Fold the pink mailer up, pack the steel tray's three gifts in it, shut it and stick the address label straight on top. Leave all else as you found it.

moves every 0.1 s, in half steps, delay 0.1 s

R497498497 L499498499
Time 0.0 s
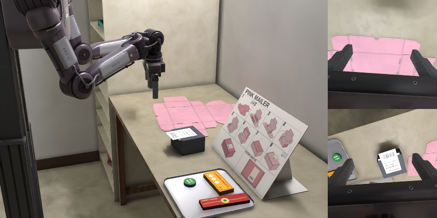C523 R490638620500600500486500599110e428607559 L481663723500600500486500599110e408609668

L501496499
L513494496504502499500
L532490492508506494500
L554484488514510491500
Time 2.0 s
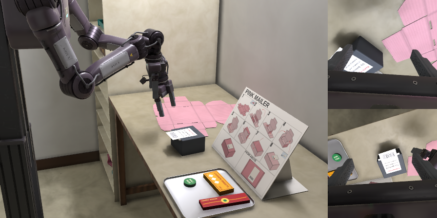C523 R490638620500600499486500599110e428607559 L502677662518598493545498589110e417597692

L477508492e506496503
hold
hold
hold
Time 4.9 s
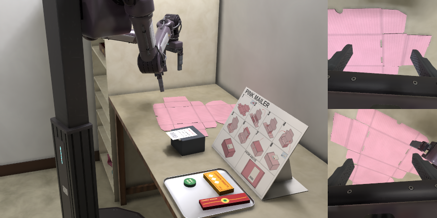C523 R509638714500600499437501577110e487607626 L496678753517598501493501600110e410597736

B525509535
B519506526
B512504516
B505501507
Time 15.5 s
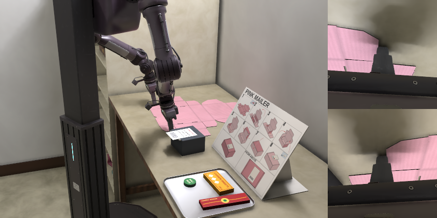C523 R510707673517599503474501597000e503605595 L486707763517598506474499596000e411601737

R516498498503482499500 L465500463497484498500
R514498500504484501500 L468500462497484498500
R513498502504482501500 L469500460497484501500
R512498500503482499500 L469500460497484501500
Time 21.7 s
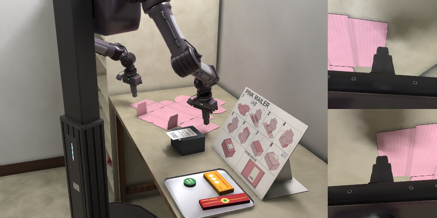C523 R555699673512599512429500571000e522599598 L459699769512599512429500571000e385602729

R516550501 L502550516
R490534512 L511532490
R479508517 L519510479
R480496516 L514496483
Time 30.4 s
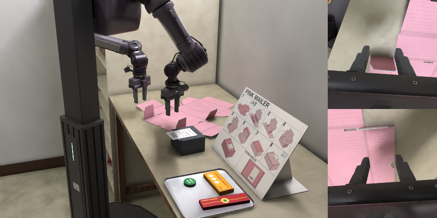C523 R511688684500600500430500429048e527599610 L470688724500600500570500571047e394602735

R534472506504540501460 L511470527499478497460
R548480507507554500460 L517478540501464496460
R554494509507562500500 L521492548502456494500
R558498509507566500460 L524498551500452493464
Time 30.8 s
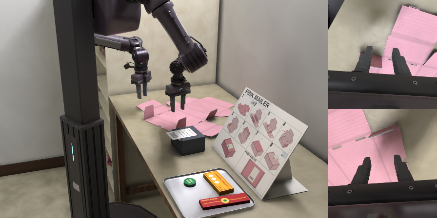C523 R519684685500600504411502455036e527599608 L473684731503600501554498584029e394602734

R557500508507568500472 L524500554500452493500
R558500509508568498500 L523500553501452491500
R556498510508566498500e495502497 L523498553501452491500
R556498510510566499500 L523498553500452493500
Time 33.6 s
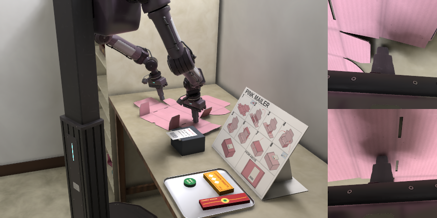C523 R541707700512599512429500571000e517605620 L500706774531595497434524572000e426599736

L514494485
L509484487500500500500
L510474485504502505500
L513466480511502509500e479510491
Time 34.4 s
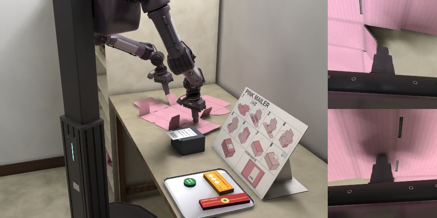C523 R541707700513598512430500571000e517605620 L507695767524597505433512574000e421602733

L535484458506500506500
L536496459500500500500
L536508459496500495500
L531522463493500493500
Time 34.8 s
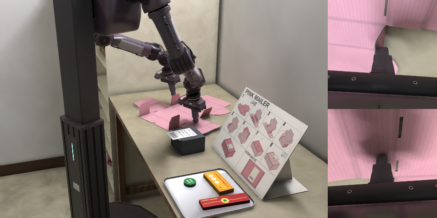C523 R541707700512599512429500571000e517605620 L516694757522597507433509574000e427603728

L525532469494500494500
L517536478
L513536484498500499500
L505534492
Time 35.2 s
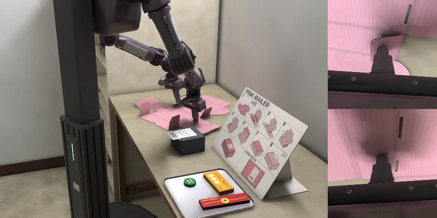C523 R541707700512599512430500571000e517605620 L521702752524597504433513573000e435601726

L502530494
L499520497
hold
L493488503
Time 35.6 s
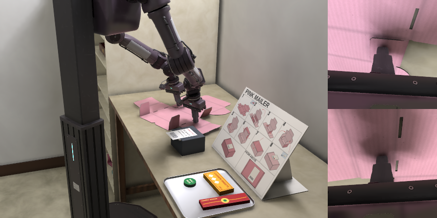C523 R541707700513598512430500571000e517605620 L521705751525597504433514573000e440598725

L487464508
L481446518503500502500
L474442526509500508500
L468442531514500512500
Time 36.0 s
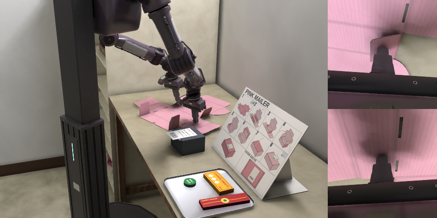C523 R541707700512599512429500571000e517605620 L518696755522597507433509574000e430602727

L463446531516500513500
L440464511508500510500e446510513
L418486490501500506500
L411514480498500503500
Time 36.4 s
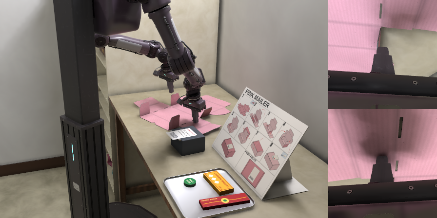C523 R541707700512599512429500571000e517606620 L506688757515598514433500574000e416605729

L418538475495500504500
L444564480
L473582487
L490570493
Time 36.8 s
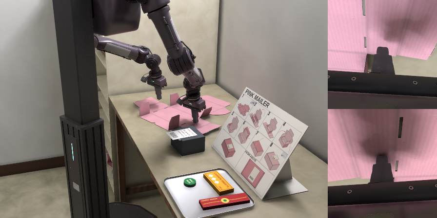C523 R540707700512598512429500571000e517606620 L493701753513598511433500574000e409606727

L495546497
L495522497
L497506498
hold
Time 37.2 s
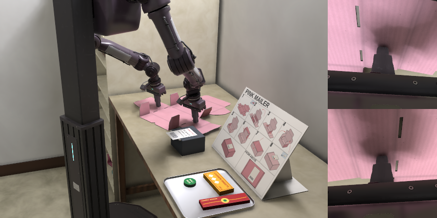C523 R540707700512598512429500571000e517605620 L493707753513598512433500574000e412606727

hold
R485508505500496500500 L482506498500496500500
R477508509500492500500 L468506498500494500500
R470508514502490501500 L456506498499492502500
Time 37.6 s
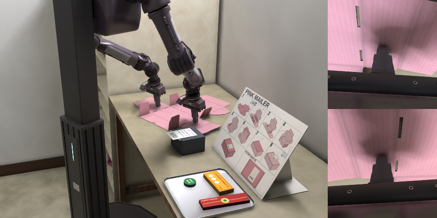C523 R539707701513598512428501569000e516606620 L491707753514598512431501573000e409607727

R470508514501492503500e501498517 L456508498501492503500
R477508509 L469506499
R485508505
L491508499499500502500
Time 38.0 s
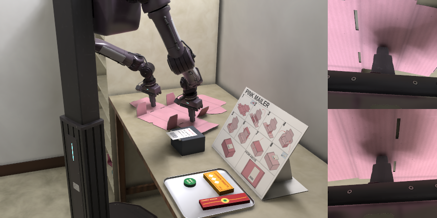C523 R536707703512599513426500567000e517605622 L486707753513598513429500570000e405607726

hold
hold
R518486502
R547466505
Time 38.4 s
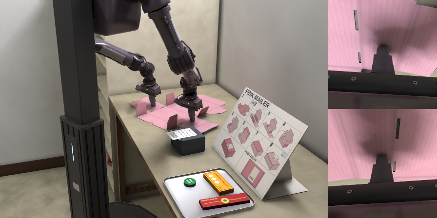C523 R536706703511599513426500567000e517605622 L486707753513598513429500570000e405607726

R571460508501500498500
R572468511501502498500
R566476531504508498500
R551478550505510496500
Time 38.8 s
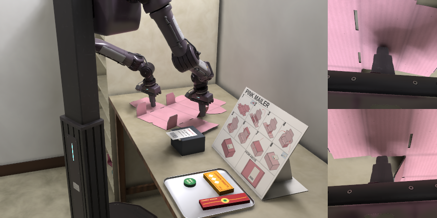C523 R552699706512598513427500568000e521603623 L486707753513598513429500570000e404607726

R516474549506508499500
R482470538505502503500
R464474534506500506500
R460484536507500507500
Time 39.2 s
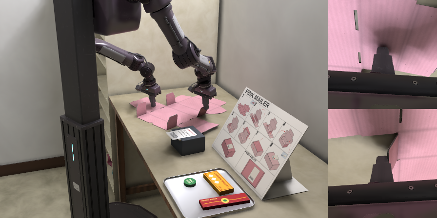C523 R552693716511598517430495571000e521602631 L486707753513598513429500570000e404607726

R460498539508500505500
R460510539507500504500
R463522535506500506500
R469532530506500506500
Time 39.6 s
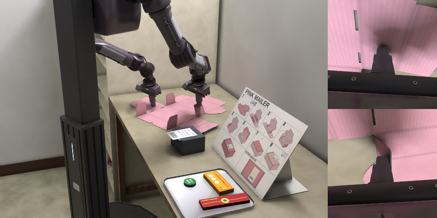C523 R544695725507597522430489571000e518603636 L486707753513598513429500570000e404607726

R478536519
R485536512502500501500
R491534506
R493530503
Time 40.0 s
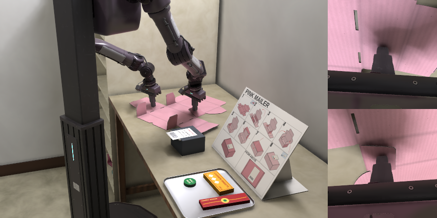C523 R541703728505597524431486571000e516602642 L486707753513598513429500570000e404607726

R497522501
hold
R502490494
R506464487
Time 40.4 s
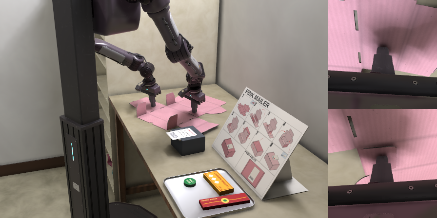C523 R540704728505597524431486571000e515601645 L486707753513598513429500570000e404607726

R518444480496500495500e521506454
R525442473491500492500 L491498499500500500540
R528444468489500488500 L491462496500500500540
R528446468487500487540 L493418496500500500540
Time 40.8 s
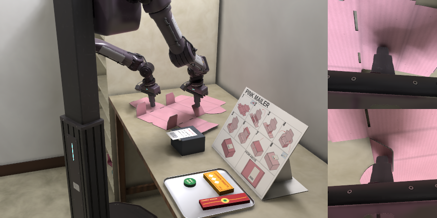C523 R546693723511598519430494571000e519603635 L485704752513598512429500570000e402607726

R517452478489500491540 L491398492502504501540
R500464488495496497540 L488408482501512503540e475500491
R474480474496470499540 L486440474499534504500
R454494453493442500538 L485474469500558507500
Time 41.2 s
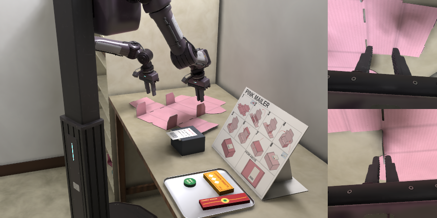C523 R546685719513598515423501564024e520603630 L483686749513599511438499579047e394606724

R443500441490430501500 L481492464501570510500
R441500440488428500500 L480496461501572510500
R440500442488428500500 L480500458501572510500
R440500442489428502500 L480500458499572509500
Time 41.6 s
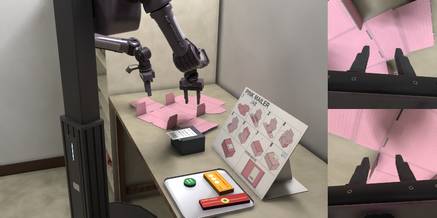C523 R533685706507599512401505515048e523602620 L479685741510599505488496599047e393604729

R438500441489428502500e523488477 L480500458499570509500
R440500442490428501500 L480500458499568509500
R443500441490428501500 L478500457499570509500
R441502440489430502500 L477500459501568510500
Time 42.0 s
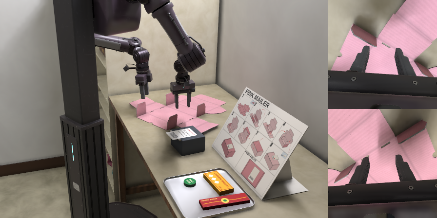C523 R522685695502600507405504468048e526600615 L475685733506600501535497594047e394603732

R442510443490438501500 L475512457502562508500
R447520449491450499500 L476520460500550507500
R466514468496470499500 L482514476499528504500
R489504488 L494504491
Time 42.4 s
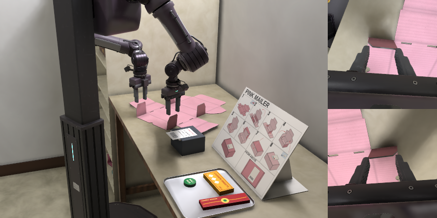C523 R510688684500600500428500431048e528599611 L470688724500600500571500571047e395601736

hold
hold
hold
hold
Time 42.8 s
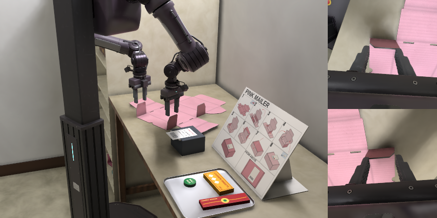C523 R510688683500600500429500430048e528598611 L470688724500600500571500570047e395601736

R496510499 L497510498498500499500
R496522499 L495522497
R497522498500498500500 L495522497
R500516500 L498514499
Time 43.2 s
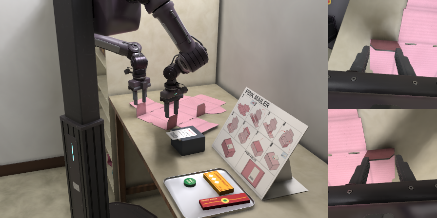C523 R510691683500600500429500430047e528599611 L469691724500600500571500570047e395601736

R505514503 L502514504500498500500
R513512509496500502500 L510512511498498503500
R521510516490500508500 L516510520492500509500
R526510519483500515500 L520510525485500516500
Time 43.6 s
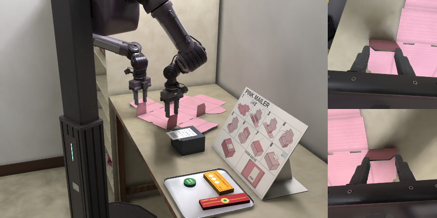C523 R511690685499600499430499429047e528599615 L471690725499600499571501570046e398602736

R526512522475502524500 L524510525476500525500
R526512519471502529500 L522512521470500531500
R521516516470500531500 L518514516470500531500
R519518515472498527500e498470620 L518516516474500526500e618466513
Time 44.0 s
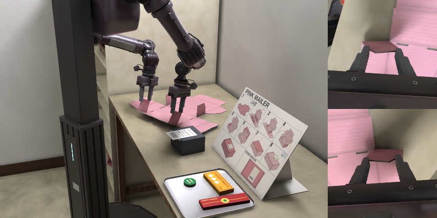C523 R517689691480596481432473432049e527598635 L477690731481596481569527568049e420601736

R519516515482500517500e500464598 L518514516482500517500e592462513
R521514516496502502500 L517512521498498503500
R527510520510502488500 L522510524512498489500
R526510522520500477500 L523508527523498479500
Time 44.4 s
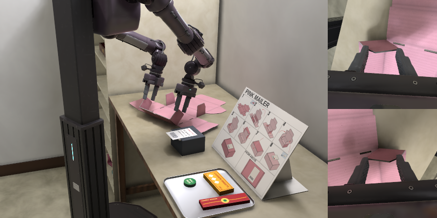C523 R521689695475594475434465434050e528593647 L481689735476594475567535566050e432595738

R525510521527500470500 L521510526530498472500
R523510520534500467500 L519508522534500467500
R519508515535500465500e509516406 L517506518535500465500
R517506514536500464500 L516506515535500465500
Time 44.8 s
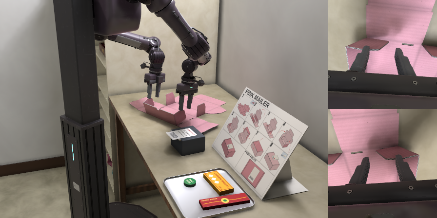C523 R527689701496600496429495429048e532596632 L487689741497600497571505571047e416599741

R505502503527500473500 L504502505526500474500
R483498482507500493500 L482498484508500491500
R470500466493500507500 L468498469494500506500
R465502463488500511500 L464502464488500511500
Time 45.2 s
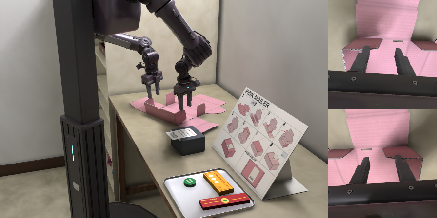C523 R526687700505600505429507429047e533596623 L486687740506600505570492570047e407598742

R466502464492500509500 L465502465491500511500
R469498468497500505500 L468498469
R489490488 L489488488500500500500
R526476526502500497500 L527476525502500497500
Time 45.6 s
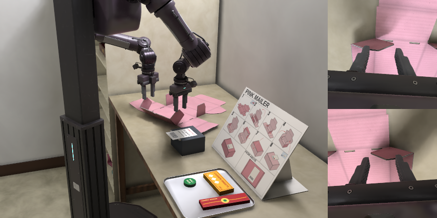C523 R520686694499600500429500429048e531597621 L480686734500600500571500571047e405600740

R557474556504500493500 L558474557503500495500
R571488570506500494500 L571486570506500494500
R575498575506500494500 L574496573506500494500
R573498574507500493500 L573498571507500493500
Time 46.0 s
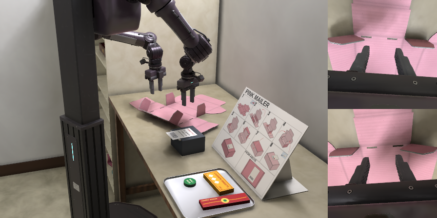C523 R535683708503600504429505429048e533594632 L494683749504600503571495571047e416597743

R569504569507500493500 L570504568507500493500
R565520564 L565520564
R553526551502500497500 L553526551504500498500
R526516526 L526514526
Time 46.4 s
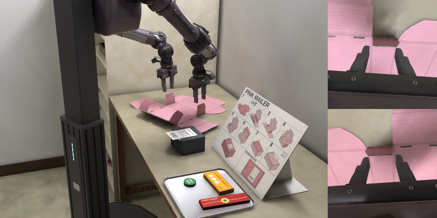C523 R549687722507600506430509430048e532589647 L509687763507600507570490570047e432591744

hold
hold
hold
R498498496
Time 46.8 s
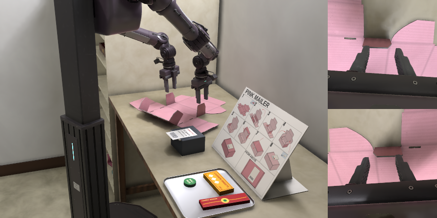C523 R550687723507600507430510430048e532589648 L509687763507599507570490570047e433591744

hold
L500502500
hold
hold
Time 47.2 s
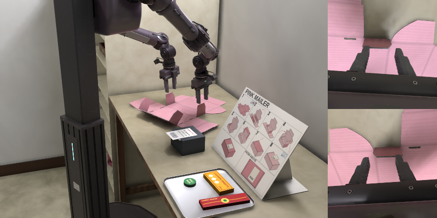C523 R550688723507600507430510430048e532589648 L510688764507599507570490570047e433591743

hold
hold
R498510496 L497510498
R498520496 L497520498
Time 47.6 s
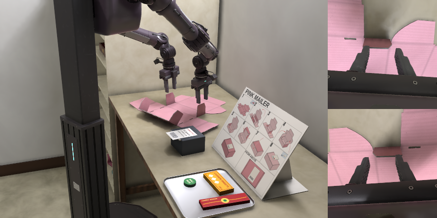C523 R550688723507600507430510430048e532589648 L509688764507599507570490570047e433591743

R498518496 L498518496
R498514496503500499500 L497514498
R494514491 L490514493
R488514485 L486512488
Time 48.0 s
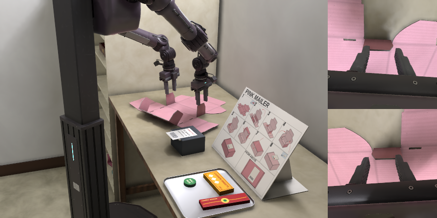C523 R549690723507599508430511430047e531589649 L509690763508599507570489570046e434591742

R484514480 L482512484
R481514478 L478512483
R480514475503500495500 L474514481505500496500
R479516474508500491500 L474514478508500491500
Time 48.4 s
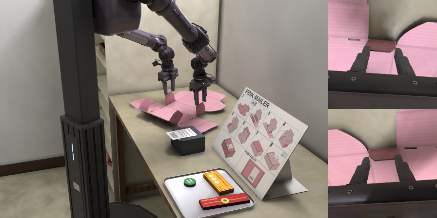C523 R547689721509599509430513430047e532591643 L507689760509599509570488570046e429593743

R477516473514500485500 L472514477514500485500
R477516473520500480500 L472514477520500480500
R472518470526500474500 L470518473526500474500
R471520467529500471500 L469518470527500473500
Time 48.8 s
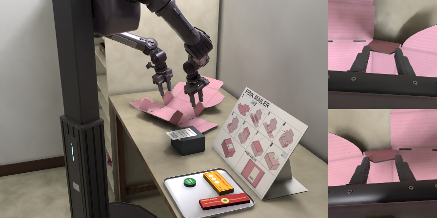C523 R542689716523595523433532433047e535593627 L502689756523595523567467567047e412596745

R474522471528500473500 L470520473526500474500
R475520472519500482500 L473520475519500482500
R476516470496500502500 L473516475498500503500
R477512473475500524500 L472512477476502525500
